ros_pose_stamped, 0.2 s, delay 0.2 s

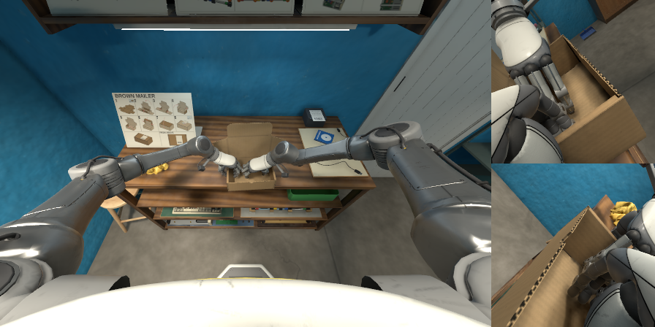R 596 -50 839, 21 4 -98, -6 100 3, 69, tips 12 8 133, 25 93 136, 7 94 135, -11 94 131. L 593 80 846, 0 -1 -100, -6 100 -1, 28, tips 15 -31 133, 25 -75 134, 6 -75 134, -11 -74 132. Base. Head 0 52. Camera 129 0 1543, 61 0 -79, 0 -100 0
right_pose: {position: {x: 0.5959, y: -0.0496, z: 0.8395}, orientation: {x: -0.027, y: 0.994, z: 0.016, w: 0.104}}
right_gripper: {position: 0.0694}
right_thumb: {thumb_x: 0.0116, thumb_y: 0.0077, thumb_z: 0.1334}
right_index: {index_x: 0.0249, index_y: 0.0927, index_z: 0.1355}
right_middle: {middle_x: 0.0068, middle_y: 0.0940, middle_z: 0.1354}
right_ring: {ring_x: -0.0111, ring_y: 0.0944, ring_z: 0.1313}
left_pose: {position: {x: 0.5929, y: 0.0795, z: 0.8465}, orientation: {x: -0.032, y: 0.999, z: -0.004, w: 0.002}}
left_gripper: {position: 0.0276}
left_thumb: {thumb_x: 0.0155, thumb_y: -0.0312, thumb_z: 0.1328}
left_index: {index_x: 0.0247, index_y: -0.0747, index_z: 0.1344}
left_middle: {middle_x: 0.0064, middle_y: -0.0752, middle_z: 0.1338}
left_ring: {ring_x: -0.0114, ring_y: -0.0744, ring_z: 0.1316}
base: {forward: 0.0000, left: 0.0000, turn_left: 0.000}
head: {pan: 0.001, tilt: 0.912}

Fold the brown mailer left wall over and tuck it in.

right_pose: {position: {x: 0.5954, y: -0.0511, z: 0.8320}, orientation: {x: -0.030, y: 0.994, z: 0.005, w: 0.105}}
right_gripper: {position: 0.0696}
right_thumb: {thumb_x: 0.0113, thumb_y: 0.0079, thumb_z: 0.1334}
right_index: {index_x: 0.0268, index_y: 0.0932, index_z: 0.1361}
right_middle: {middle_x: 0.0068, middle_y: 0.0942, middle_z: 0.1354}
right_ring: {ring_x: -0.0112, ring_y: 0.0946, ring_z: 0.1313}
left_pose: {position: {x: 0.5932, y: 0.0793, z: 0.8418}, orientation: {x: -0.033, y: 0.999, z: -0.004, w: 0.001}}
left_gripper: {position: 0.0325}
left_thumb: {thumb_x: 0.0145, thumb_y: -0.0274, thumb_z: 0.1338}
left_index: {index_x: 0.0247, index_y: -0.0784, index_z: 0.1353}
left_middle: {middle_x: 0.0063, middle_y: -0.0722, middle_z: 0.1352}
left_ring: {ring_x: -0.0114, ring_y: -0.0734, ring_z: 0.1316}
base: {forward: 0.0000, left: -0.0001, turn_left: 0.000}
